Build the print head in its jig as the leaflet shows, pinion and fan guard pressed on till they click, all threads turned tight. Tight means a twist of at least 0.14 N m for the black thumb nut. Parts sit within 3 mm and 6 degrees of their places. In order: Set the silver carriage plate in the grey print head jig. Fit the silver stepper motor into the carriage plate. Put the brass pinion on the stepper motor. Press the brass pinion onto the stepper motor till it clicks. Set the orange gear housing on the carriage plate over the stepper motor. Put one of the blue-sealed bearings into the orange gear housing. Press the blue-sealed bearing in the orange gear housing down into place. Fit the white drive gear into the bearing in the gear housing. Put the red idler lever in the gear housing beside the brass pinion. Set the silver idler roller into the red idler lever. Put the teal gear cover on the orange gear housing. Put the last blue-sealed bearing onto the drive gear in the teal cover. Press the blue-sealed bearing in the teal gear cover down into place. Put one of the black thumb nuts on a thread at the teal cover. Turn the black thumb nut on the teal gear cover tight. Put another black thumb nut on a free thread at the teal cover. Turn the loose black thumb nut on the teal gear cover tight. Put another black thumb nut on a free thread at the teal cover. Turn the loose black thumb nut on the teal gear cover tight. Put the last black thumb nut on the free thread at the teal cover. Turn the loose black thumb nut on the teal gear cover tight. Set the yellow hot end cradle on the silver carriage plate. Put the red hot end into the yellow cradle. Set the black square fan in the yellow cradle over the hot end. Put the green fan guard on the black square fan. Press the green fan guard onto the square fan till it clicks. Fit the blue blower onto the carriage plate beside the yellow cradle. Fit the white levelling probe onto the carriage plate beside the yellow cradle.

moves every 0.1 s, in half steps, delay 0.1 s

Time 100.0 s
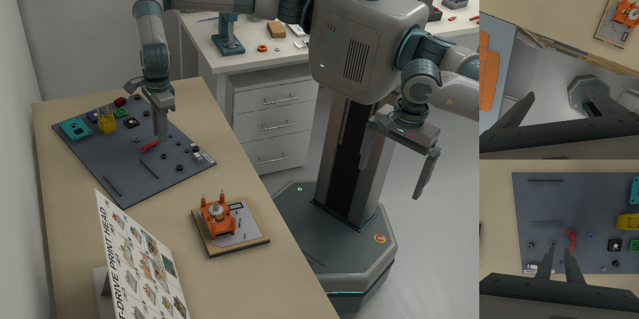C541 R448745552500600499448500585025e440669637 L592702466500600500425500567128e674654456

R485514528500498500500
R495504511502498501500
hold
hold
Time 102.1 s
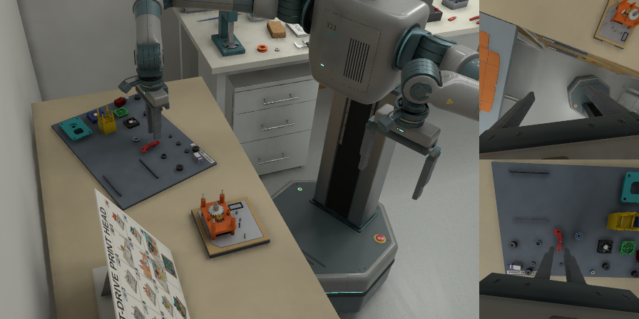C541 R444750559500600500446500584025e440671644 L593702466500600500425500567128e674654456

R499534502
R499536502
R501532503
R502522501
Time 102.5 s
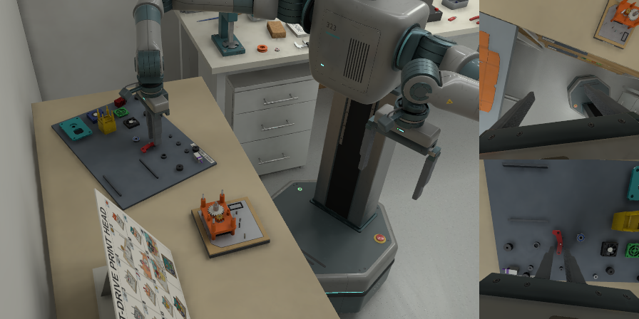C541 R444756559500600500445500584025e440674643 L592702466500600500425500567128e674654456

hold
hold
R501500503
hold
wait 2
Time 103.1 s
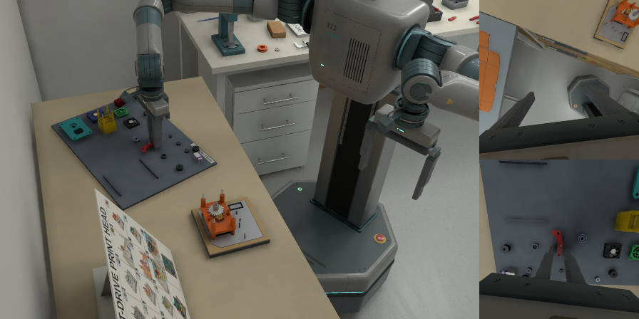C541 R444758560500600500446500584025e440675643 L592702466500600500425500567128e674654456

R502498501500500500475
hold
hold
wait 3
R501496498
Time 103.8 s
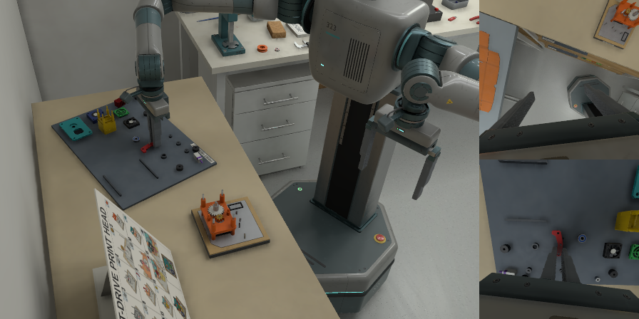C541 R444758560500600500446500584012e440675643 L592702466500600500425500567128e674654456

R507486493500502500500
R515470479500504500500
R539438449500508500500
R563410414500510500500
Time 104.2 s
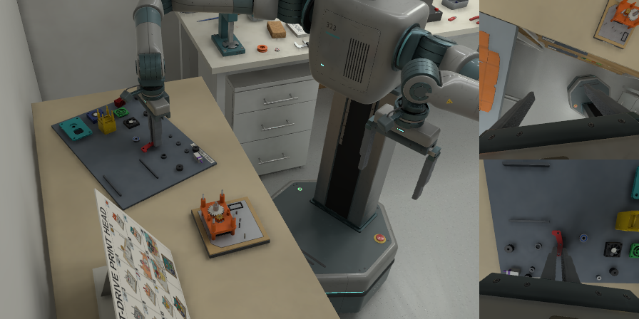C541 R445755557500600500447500585012e440674642 L592702466500600500425500567128e674654456

R585394381500514500500
R596398364500516500500e512450352
R602422358500516500500e523454342
R603450357500516500500
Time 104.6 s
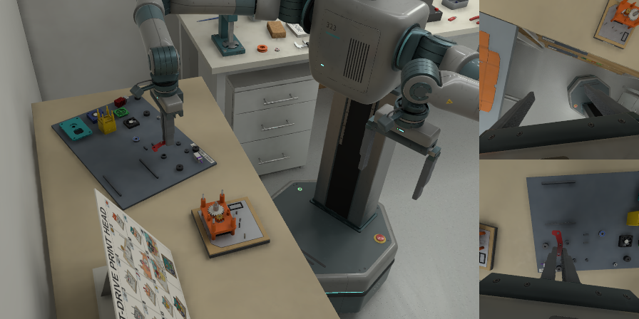C541 R459739538500600500454499589012e440668624 L593702465500600500425500567128e674654456

R604478360498516499500
R602492358497518501500
R602498358497518501500
R602498358497518501500
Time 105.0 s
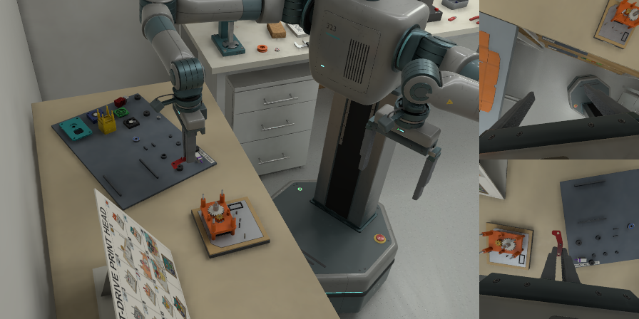C541 R476735513500600501463499593012e447664597 L593702465500600500425500567128e674654456

R601498360497516501500
R595498366497516501500
R582500384497514501500
R564502408497512501500
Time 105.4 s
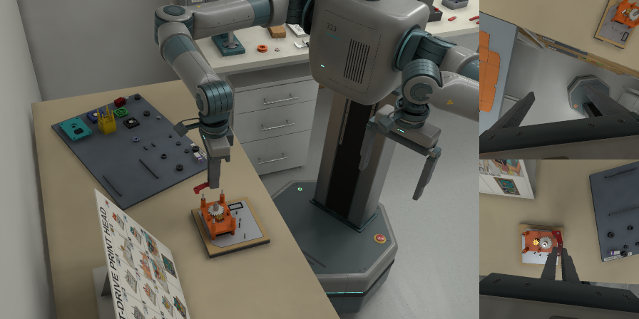C541 R493735489500600501472499596012e461664571 L593702465500600500425500567128e674654456

R540512443
R520524472e527508472
R505532492e510518487
R500532500e505520492
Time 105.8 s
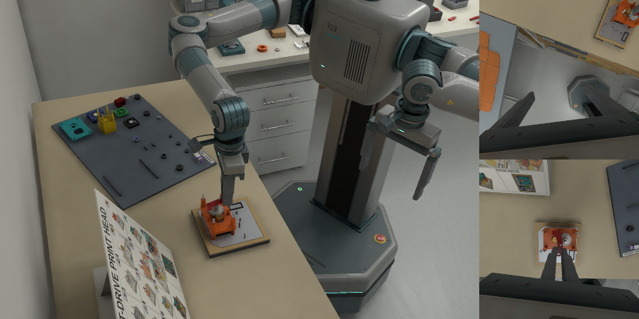C541 R500738479499600500476499597012e471666559 L593702465500600500425500567128e674654456

R499522502e503518495
R501514503
hold
hold
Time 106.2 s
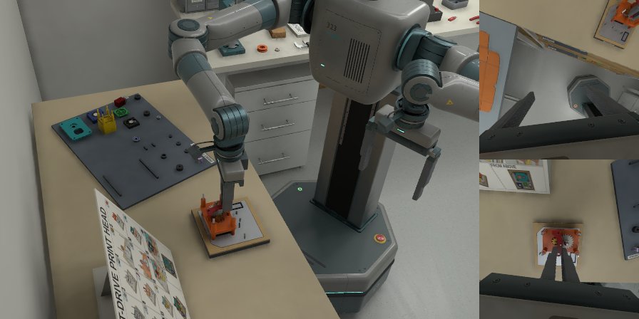C541 R500742479499600500476500597012e471668559 L593702465500600500425500567128e674654456

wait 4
R498498503
hold
hold
R500498504
hold
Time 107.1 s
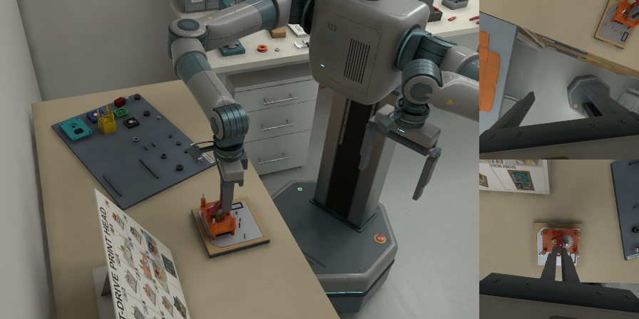C541 R500742479499600500476500597012e471668559 L593702465500600500425500567128e674654456

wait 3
R501500503500502500500
R501502503
R501508503
R501510503500502500500
R501512503
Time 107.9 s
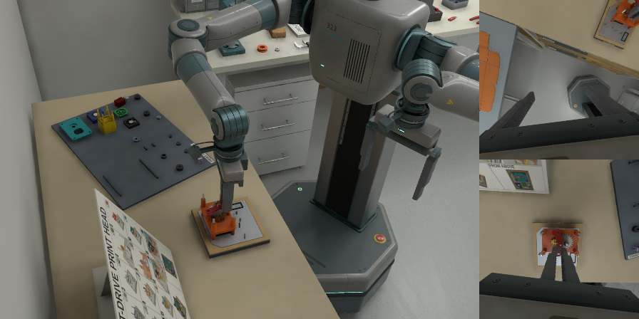C541 R500742479499600500477500597012e471668559 L593702465500600500425500567128e674654456

R501510503
hold
R501502503
hold
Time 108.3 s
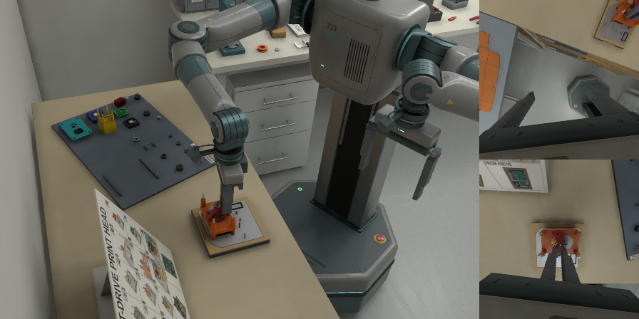C541 R500744479499600500478499597012e471669559 L593702465500600500425500567128e674654456

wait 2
R500500504
R500504504
R500508504
R500510504
R498508503
